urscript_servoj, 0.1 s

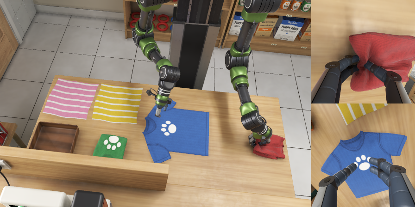R joints -26 -25 132 -28 -78 -135, 336 -151 132, 0 0 -100, -94 34 0, 29, tips 0 -24 146, 12 22 147, -12 22 147. L joints 8 -7 96 -46 -80 -98, 420 366 19, 1 12 -99, 7 99 12, 4, tips 0 9 142, 12 -13 145, -12 -11 145. Torso joints 688. Base. Camera 1111 -173 1356, -56 -1 -83, -7 100 4
servoj([-0.4603, -0.4450, 2.3021, -0.4938, -1.3639, -2.3536]) # right
rq_move(196) # right
set_thumb([0.000, -0.024, 0.146]) # right
set_index([0.012, 0.022, 0.147]) # right
set_middle([-0.012, 0.022, 0.147]) # right
servoj([0.1472, -0.1172, 1.6773, -0.8074, -1.4012, -1.7130]) # left
rq_move(248) # left
set_thumb([0.000, 0.009, 0.142]) # left
set_index([0.012, -0.013, 0.145]) # left
set_middle([-0.012, -0.011, 0.145]) # left
set_torso([0.688])
set_base([0.000, 0.000, 0.0000])

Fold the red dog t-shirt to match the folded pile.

servoj([-0.4612, -0.4440, 2.3023, -0.4942, -1.3655, -2.3537]) # right
rq_move(197) # right
set_middle([-0.012, 0.022, 0.146]) # right
servoj([0.1527, -0.1170, 1.6800, -0.8060, -1.4005, -1.7195]) # left
rq_move(255) # left
set_thumb([0.000, 0.002, 0.139]) # left
set_index([0.012, -0.003, 0.142]) # left
set_middle([-0.012, -0.003, 0.142]) # left
